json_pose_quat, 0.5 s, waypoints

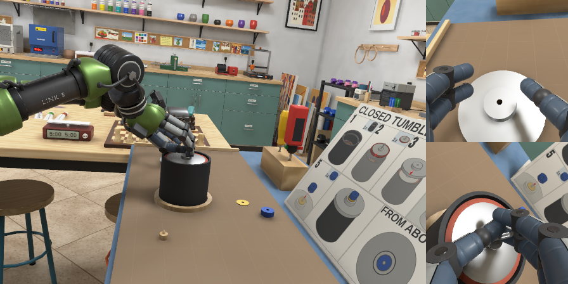R 571 -10 128, 84 0 -55, 43 -62 66, 0, tips 0 0 142, 12 4 146, -12 7 147. L 608 231 73, 88 4 -48, -6 -98 -20, 48, tips 0 33 146, 12 -32 146, -12 -32 146. Camera 385 -754 354, 30 92 -26, 95 -28 11
{"right": {"position": [0.571, -0.010, 0.128], "rotation": [0.208, 0.792, 0.382, 0.428], "gripper": 0.000, "thumb": [0.000, 0.000, 0.142], "index": [0.012, 0.004, 0.146], "middle": [-0.012, 0.007, 0.147]}, "left": {"position": [0.608, 0.231, 0.073], "rotation": [0.071, -0.856, 0.076, -0.506], "gripper": 0.048, "thumb": [0.000, 0.033, 0.146], "index": [0.012, -0.032, 0.146], "middle": [-0.012, -0.032, 0.146]}}

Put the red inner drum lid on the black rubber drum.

{"right": {"position": [0.568, -0.011, 0.134], "rotation": [0.211, 0.791, 0.381, 0.430], "thumb": [0.000, 0.003, 0.141], "index": [0.012, -0.003, 0.143], "middle": [-0.012, -0.003, 0.143]}, "left": {"position": [0.608, 0.230, 0.073], "rotation": [0.071, -0.856, 0.076, -0.507], "index": [0.012, -0.032, 0.147], "middle": [-0.012, -0.032, 0.147]}}
